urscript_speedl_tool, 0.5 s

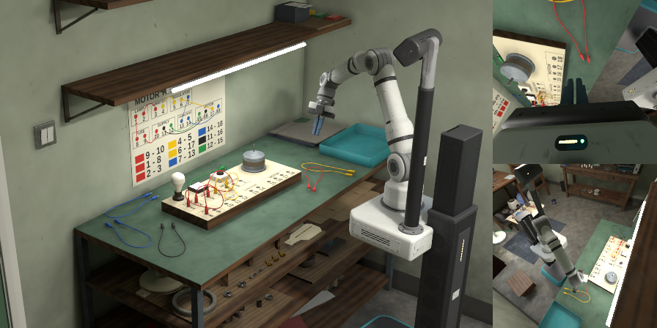R 304 1116 2886, -25 90 -36, 90 8 -42, 5. Base. Camera 1337, 0 40 92, 100 -1 0

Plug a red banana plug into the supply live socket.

speedl(in_tool([-0.034, 0.023, 0.214, -0.46, -0.50, -0.42]), a=5)
rq_move(190)
set_base([0.000, 0.000, 0.000])
